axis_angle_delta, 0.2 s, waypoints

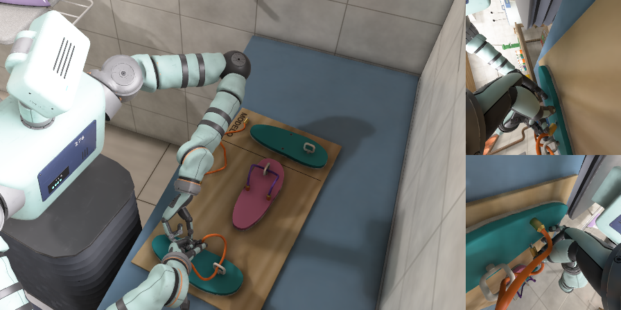R 459 37 857, 35 85 -40, -91 21 -35, 0, tips 14 35 106, 13 50 106, 5 37 58. L 409 36 836, 65 -41 -64, 53 84 0, 9, tips 13 -24 104, 13 -55 105, 5 -36 63. Base. Camera 768 -415 1874, -29 56 -78, 87 49 3

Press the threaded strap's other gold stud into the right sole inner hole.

right position: -0.1 -0.5 0.2; rotation: -0.53 0.85 0.00 8.4; thumb: -0.1 1.4 -0.4; index: 0.2 -1.2 -0.4; middle: 0.0 0.0 0.0
left rotation: 0.50 0.73 0.47 0.9; gripper: 0.9; thumb: 0.0 0.0 0.0; index: 0.0 0.0 0.0; middle: 0.0 0.0 -0.1
base: 0.0 0.0 0.0
